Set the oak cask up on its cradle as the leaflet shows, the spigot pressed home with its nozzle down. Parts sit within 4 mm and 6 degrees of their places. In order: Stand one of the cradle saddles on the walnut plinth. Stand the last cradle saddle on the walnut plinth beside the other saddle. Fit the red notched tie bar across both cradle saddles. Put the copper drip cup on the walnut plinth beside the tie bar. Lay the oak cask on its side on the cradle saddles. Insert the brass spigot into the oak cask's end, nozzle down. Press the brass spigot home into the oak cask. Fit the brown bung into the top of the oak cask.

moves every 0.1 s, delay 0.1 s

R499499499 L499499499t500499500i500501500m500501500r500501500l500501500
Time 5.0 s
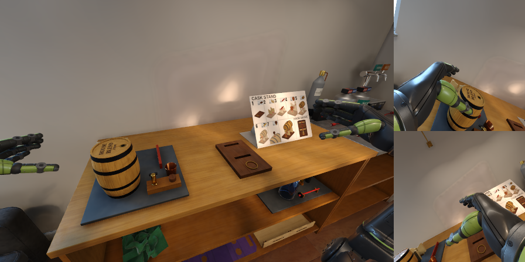C528 R580536339411516543534459585096t515488623i521606624m504606625r487607622l472604602e589609289 L405548321554531579573530439096t515512623i521394624m504394625r487393622l472396602e388605224 E473528

L493499494499500501500t500489501i500512501m500512500r500512500l500509505
L483500487496500501500t500488501i500514501r500512500l500508504
L473500479493500502500t500486501i500513500m500512500r500512500
L466500472491501504500t500487500i500512500m500512500r500512500l501511503
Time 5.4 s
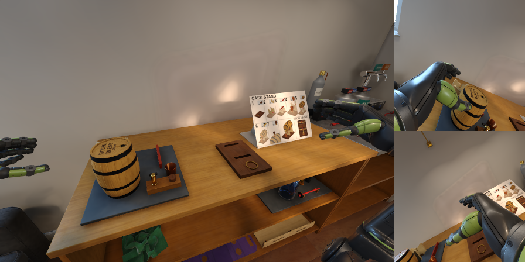C528 R580536339411516543534459585096t515488623i521606624m504606625r487607622l472604602e589609289 L401549317553535577573528437080t515501624i521408625m504405625r487405622l472405607e386603222 E473528

L462500469489501505500t500488500i500512500m500512500r500512500l500513502
L461500469487501505500t500488500i500512500m500512500r500512500l500512501
L462500469488501505500t500490500i500505500m500510500r500510500
L463500470489501504500t500497500i500504500m500505500r500505500l500501499
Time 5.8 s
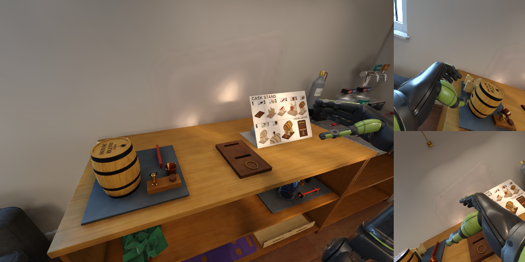C528 R580536339411516543534459585096t515488623i521606624m504606625r487607622l472604602e589609289 L385549304551551569570522432049t515486625i521423625m504420625r488420622l473421610e377593209 E473528

L468501474491501504500t500498500m500503500r500503500l500501499
L475500479493500503500t500496499i500504499
L485500487496500502500t501481496i500511498m500506498
L494500495498500501500t500493499i500504499m500503499
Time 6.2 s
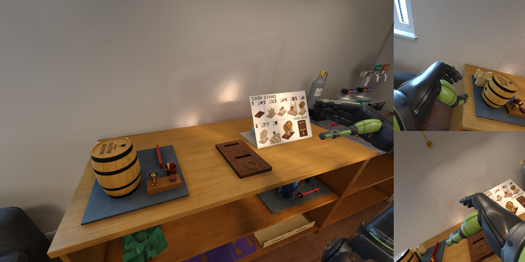C528 R580536339411516543534459585096t515488623i521606624m504606625r487607622l472604602e589609289 L372550293549561562569517429039t515480624i521427625m504425625r488424622l473422609e374586200 E473528

Lt500505501i500496501m500499500
Lm500497501
hold
hold
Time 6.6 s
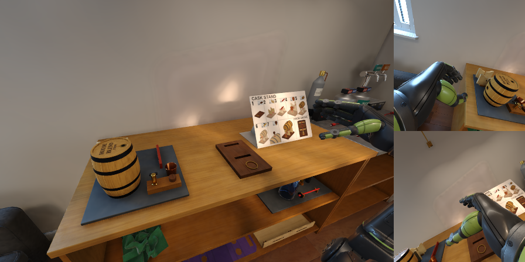C528 R580536339411516543534459585096t515488623i521606624m504606625r487607622l472604602e589609289 L372550293549562562569517429039t515480624i521426625m504425625r488424622l473422609e373585198 E473528

hold
B502499496
B507496485
B515491470
B522486455
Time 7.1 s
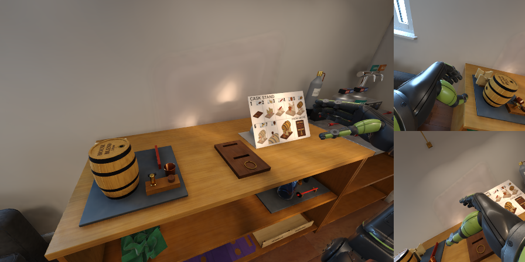C528 R580535339411516543534459585096t515488623i521606624m504606625r487607622l472604602e589609290 L372550293548562562569517429041t515481624i521425625m504425625r488424622l473422609e373585200 E473528

B527483443
B531480435
B534478430
B534478428
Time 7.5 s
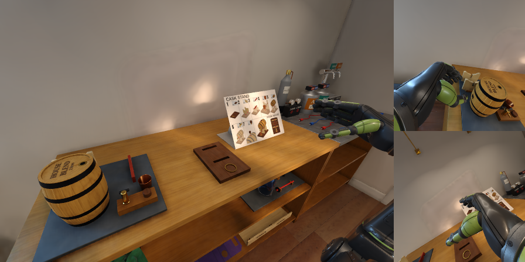C528 R580536339411516543534459585096t515488623i521606624m504606625r487607622l472604602e590609289 L372551293549562562569517429041t515481624i521425625m504425625r488424622l473422609e374585199 E473528

L501499500 B533479430
B531480435
B527482443
B521486454
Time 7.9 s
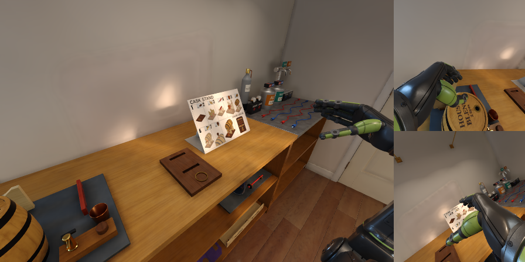C528 R580536339411516543534459585096t515488623i521606624m504606625r487607622l472604602e590609288 L372551293549562561569516429041t515481624i521425625m504425625r488424622l473422609e373585198 E473528

B515490468
B508495483
hold
hold
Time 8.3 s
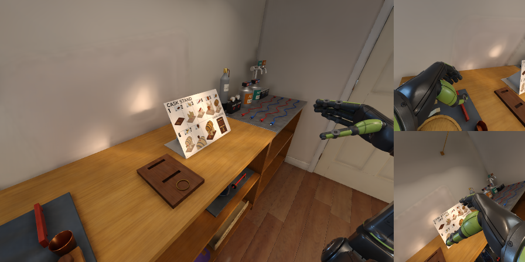C528 R580536338411516543534459585096t515488623i521606624m504606625r487607622l472604602e589609288 L372550292548562561569516429041t515481624i521425625m504425625r488424622l473422609e373585197 E473528

hold
hold
hold
E502500
